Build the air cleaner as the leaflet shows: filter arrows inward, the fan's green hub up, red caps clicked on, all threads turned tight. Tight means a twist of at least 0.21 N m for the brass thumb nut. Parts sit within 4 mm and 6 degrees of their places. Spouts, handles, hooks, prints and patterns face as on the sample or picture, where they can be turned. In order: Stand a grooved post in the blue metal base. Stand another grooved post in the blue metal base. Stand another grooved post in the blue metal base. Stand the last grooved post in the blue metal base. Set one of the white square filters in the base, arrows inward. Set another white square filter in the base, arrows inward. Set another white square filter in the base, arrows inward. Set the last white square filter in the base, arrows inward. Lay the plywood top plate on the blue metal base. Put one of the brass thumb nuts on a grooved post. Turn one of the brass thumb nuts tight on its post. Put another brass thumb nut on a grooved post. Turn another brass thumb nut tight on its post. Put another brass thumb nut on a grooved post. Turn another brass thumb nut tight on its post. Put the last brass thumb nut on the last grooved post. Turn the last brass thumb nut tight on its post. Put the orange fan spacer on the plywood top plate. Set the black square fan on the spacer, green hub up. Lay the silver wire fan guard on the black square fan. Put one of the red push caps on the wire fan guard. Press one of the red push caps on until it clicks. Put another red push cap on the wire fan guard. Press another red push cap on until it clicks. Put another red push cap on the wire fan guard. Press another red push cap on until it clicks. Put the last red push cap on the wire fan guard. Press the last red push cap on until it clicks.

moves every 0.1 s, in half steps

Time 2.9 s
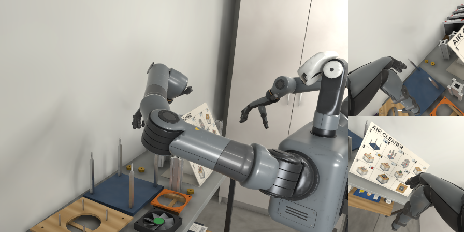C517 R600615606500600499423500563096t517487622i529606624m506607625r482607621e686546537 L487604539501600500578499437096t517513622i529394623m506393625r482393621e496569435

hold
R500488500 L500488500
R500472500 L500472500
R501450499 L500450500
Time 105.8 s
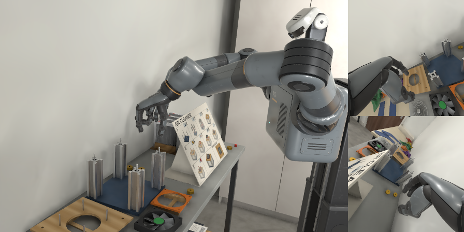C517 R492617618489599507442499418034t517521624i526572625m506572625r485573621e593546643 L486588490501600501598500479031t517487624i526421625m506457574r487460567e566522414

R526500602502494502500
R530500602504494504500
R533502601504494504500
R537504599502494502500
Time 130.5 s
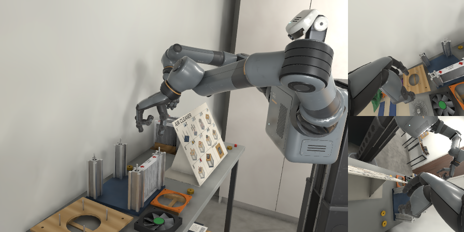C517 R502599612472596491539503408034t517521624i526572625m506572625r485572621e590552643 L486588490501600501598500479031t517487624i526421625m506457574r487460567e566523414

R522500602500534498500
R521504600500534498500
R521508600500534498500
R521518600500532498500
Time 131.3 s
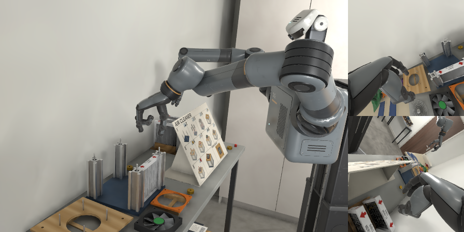C517 R511606653474596503493501400034t517521624i526572625m506572625r485572621e601546643 L486588490501600501598500479031t517487624i526421625m506457574r487460567e566523414

R518554589500530498500
R518554587500530498500
R518554587500530498500
R518552581500528500500
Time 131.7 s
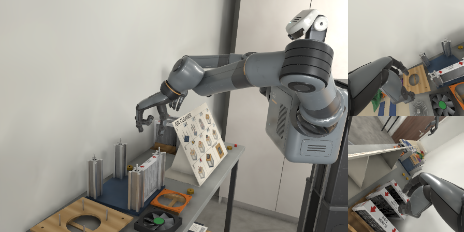C517 R515618672477597508470500405034t517521624i526572625m506572625r485572621e598552644 L486588490500600501598500479031t517487624i526421625m506457574r487460567e566523414

R515548571500524500500
R508542545502514500500
R504536518502506500500
R500520504
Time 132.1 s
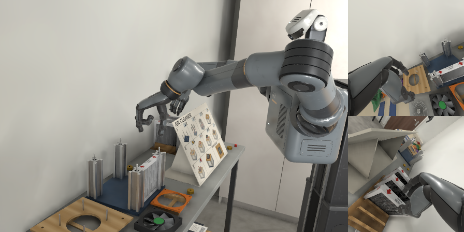C517 R517629686478597511457500410034t517521624i526572625m506572625r485572621e595559645 L486588490501600501598500479031t517487624i526421625m506457574r487460567e566523414

hold
hold
hold
hold
hold
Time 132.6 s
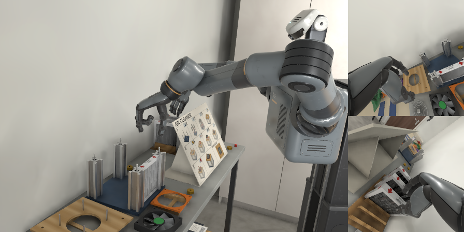C517 R517630686478597511456501410034t517521624i526572625m506572625r485572621e595559645 L486588490501600501598500479031t517487624i526421625m506457574r487460567e566522414

R500512498e494498499
R500524496
R498528498
R498530498
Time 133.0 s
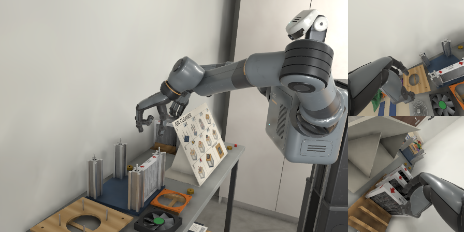C517 R517633685478597511456501410034t517521624i526572625m506572625r485572621e593560645 L486588490501600501598500479031t517487624i526421625m506457574r487460567e566523414

R500526500
R502520500
R502512500
hold
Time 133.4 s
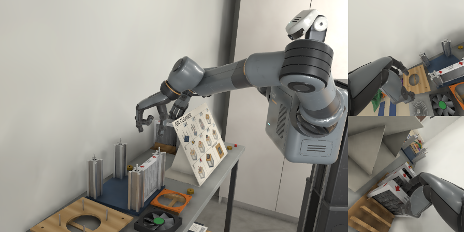C517 R517639685478597511456500410034t517521624i526572625m506572625r485572621e592563645 L486588490501600501598500479031t517487624i526421625m506457574r487460567e566523414

hold
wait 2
Rt500504500i500496500m500497500r500497500
Rt500506500i499494500m500495500r500495500
Rt500506500m500495500
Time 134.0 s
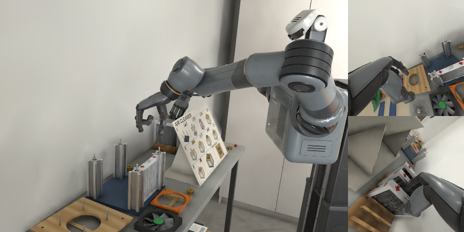C517 R517639685478597511456501410026t517525624i525568625m506568625r485569621e592563645 L486588490501600501598500479031t517487624i526421625m506457574r487460567e566523414

Rt500505500i499494500m500495500r500495500
Rt500504500i499494500m500495500r500495500
Rt500504500i499494500m500495500r500495500
Rt500505500i499493500m500495500r500495500
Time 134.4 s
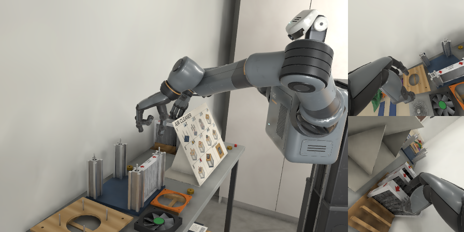C517 R517639685478597511456501410017t517529624i525562625m506563625r486563621e592563644 L486588490501600501598500479031t517487624i526421625m506457574r487460567e566523414

Rt500500499i500499500m500495500r500495500
Rt501505498i500496498m500499499r501493500
Rt501511497i500495498r500499500
Rt501516496i499493497m500499498r500499500
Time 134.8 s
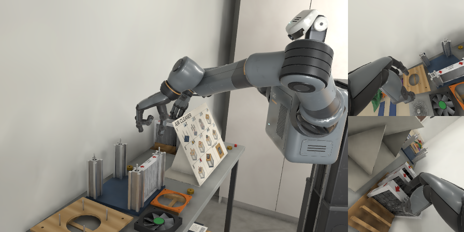C517 R517639685478597511456501410016t517528624i525560625m506561624r486560622e592563644 L486588490501600501598500479031t517487624i526421625m506457574r487460567e566523414

Rr500498499
Rt501513497
Ri499492498
hold
R500496498
R500480498
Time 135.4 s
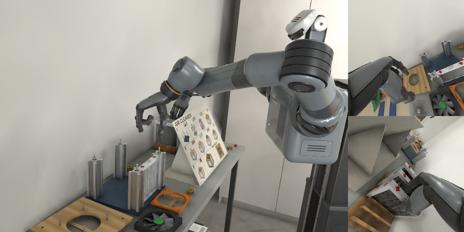C517 R517638685478597511457501410015t516530624i525561625m506562624r486561622e593562645 L486588490501600501598500479031t517487624i526421625m506457574r487460567e566523414

R500460500
R500438500
R500424498
R500410498
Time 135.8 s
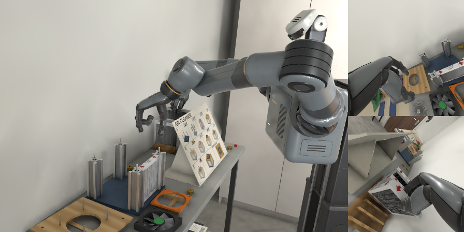C517 R517626685478597511456501410015t517530624i525561625m506562624r486560621e595557645 L486588490501600501598500479031t517487624i526421625m506457574r487460567e566523414

R500400500
R500396500
R500396498
R495400484
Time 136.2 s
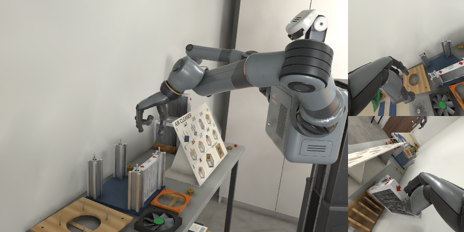C517 R517601685478597512456501410015t517530624i525561625m506562624r486560621e598549644 L486588490501600501598500479031t517487624i526421625m506457574r487460567e566523414

R489408467498498500500
R479428442
R471450420
R467474407
